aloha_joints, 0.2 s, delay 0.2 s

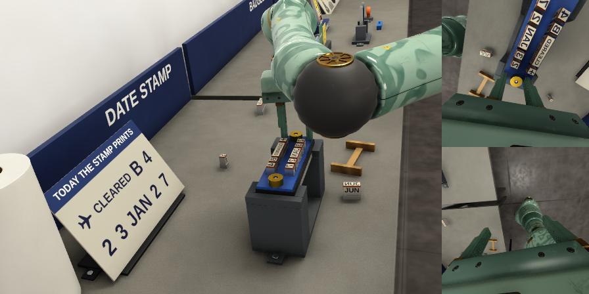R joints 141 39 -105 104 -94 120 -115, 388 -181 363, 0 -1 -100, -71 -71 1, 110. L joints 45 88 -37 125 130 -116 -148, 330 407 143, -1 0 -100, 68 73 0, 36. Torso joints 397. Base. Camera -256 892 535, 78 -42 -47, -54 -83 -14
[0.784, 1.544, -0.641, 2.190, 2.265, -2.017, -2.589, 0.32, 2.458, 0.689, -1.839, 1.808, -1.636, 2.101, -2.001, 1.00, 0.397, 0.000, 0.000, 0.000]

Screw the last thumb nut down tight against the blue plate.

[0.810, 1.537, -0.626, 2.185, 2.317, -2.072, -2.432, 0.32, 2.457, 0.688, -1.839, 1.808, -1.636, 2.100, -2.000, 1.00, 0.397, 0.000, 0.000, 0.000]
